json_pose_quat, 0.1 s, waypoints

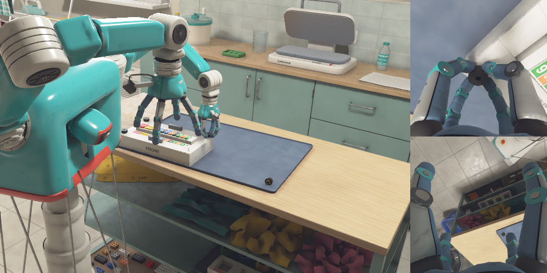R 391 -150 367, 0 0 -100, 0 100 0, 126, tips 0 -73 123, 72 0 123, 0 72 123, -72 0 123. L 333 496 74, 0 0 -100, -25 -97 0, 19, tips 0 15 123, 16 0 123, 0 -17 122, -16 0 122. Base. Camera 695 -1026 756, -22 89 -40, 97 25 4
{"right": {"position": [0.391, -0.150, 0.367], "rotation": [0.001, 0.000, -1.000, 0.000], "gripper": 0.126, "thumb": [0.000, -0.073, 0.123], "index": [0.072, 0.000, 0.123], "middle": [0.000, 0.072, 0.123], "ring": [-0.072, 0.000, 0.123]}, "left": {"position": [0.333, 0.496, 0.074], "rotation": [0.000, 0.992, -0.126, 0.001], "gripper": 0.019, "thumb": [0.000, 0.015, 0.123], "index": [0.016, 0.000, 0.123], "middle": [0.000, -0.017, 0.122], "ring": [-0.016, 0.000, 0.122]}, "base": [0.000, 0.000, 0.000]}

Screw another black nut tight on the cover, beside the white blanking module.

{"right": {"position": [0.392, -0.150, 0.367]}, "left": {"position": [0.333, 0.497, 0.076], "rotation": [0.000, 0.820, -0.572, 0.000], "gripper": 0.005, "thumb": [0.000, 0.001, 0.115], "index": [-0.004, 0.001, 0.111], "middle": [0.000, 0.001, 0.112], "ring": [0.000, 0.001, 0.112]}, "base": [0.000, 0.000, 0.001]}
